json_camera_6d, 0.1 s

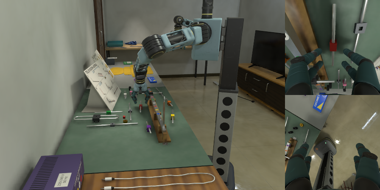R 284 -379 1902, 1 95 33, 79 -20 57, 112, tips 19 -66 131, 19 66 131, -19 66 131, -19 -66 131. L -10 33 1505, 3 83 55, -100 2 2, 50, tips 18 34 131, 19 -33 131, -19 -33 131, -19 33 131. Base. Camera 579, -1 -94 -33
{"right": {"position": [0.284, -0.379, 1.902], "rotation": [-0.607, -0.254, 0.753, 0.795, -0.205, 0.572], "gripper": 0.112, "thumb": [0.019, -0.066, 0.131], "index": [0.019, 0.066, 0.131], "middle": [-0.019, 0.066, 0.131], "ring": [-0.019, -0.066, 0.131]}, "left": {"position": [-0.010, 0.033, 1.505], "rotation": [-0.001, 0.550, -0.835, -1.000, 0.023, 0.016], "gripper": 0.050, "thumb": [0.018, 0.034, 0.131], "index": [0.019, -0.033, 0.131], "middle": [-0.019, -0.033, 0.131], "ring": [-0.019, 0.033, 0.131]}, "base": [0.000, 0.000, 0.000]}

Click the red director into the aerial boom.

{"right": {"position": [0.284, -0.379, 1.902], "rotation": [-0.607, -0.255, 0.753, 0.795, -0.205, 0.572], "gripper": 0.112, "thumb": [0.019, -0.066, 0.131], "index": [0.019, 0.066, 0.131], "middle": [-0.019, 0.066, 0.131], "ring": [-0.019, -0.066, 0.131]}, "left": {"position": [-0.011, 0.041, 1.509], "rotation": [-0.006, 0.549, -0.836, -1.000, 0.018, 0.019], "gripper": 0.037, "thumb": [0.018, 0.025, 0.131], "index": [0.019, -0.024, 0.131], "middle": [-0.019, -0.024, 0.131], "ring": [-0.019, 0.024, 0.131]}, "base": [0.000, 0.000, 0.000]}
